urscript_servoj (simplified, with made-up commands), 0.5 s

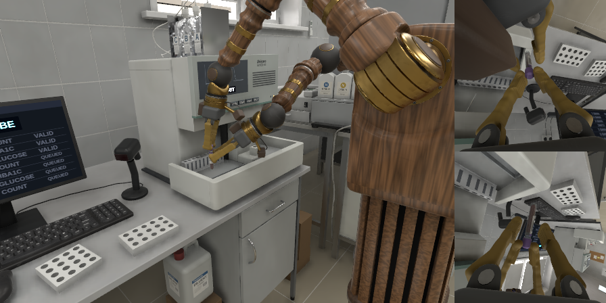R joints 99 -17 59 81 35 47 -78, 498 240 203, 66 48 -58, -59 81 1, 32. L joints 139 -10 -7 102 13 -26 20, 514 252 238, 18 10 -98, -49 87 0, 13. Torso joints 427. Camera -90 770 478, 68 -66 -32, -71 -70 -4
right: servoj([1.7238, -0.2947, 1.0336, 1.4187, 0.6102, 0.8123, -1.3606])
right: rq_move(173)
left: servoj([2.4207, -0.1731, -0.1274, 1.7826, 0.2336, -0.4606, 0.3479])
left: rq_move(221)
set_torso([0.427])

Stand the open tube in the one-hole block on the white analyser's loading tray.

right: servoj([1.6754, -0.2928, 1.0685, 1.3598, 0.6125, 0.8040, -1.4354])
right: rq_move(175)
left: servoj([2.4188, -0.1727, -0.1276, 1.7815, 0.2336, -0.4600, 0.3476])
left: rq_move(255)
set_torso([0.428])
